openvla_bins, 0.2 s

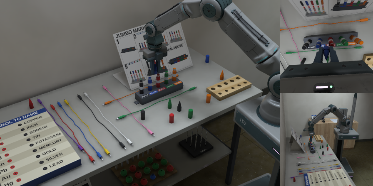R 74 -110 1738, 3 82 57, 85 -32 42, 19. Base. Camera 1055, -2 -82 -58

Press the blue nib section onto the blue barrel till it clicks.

115 132 122 128 128 128 0 128 128 128
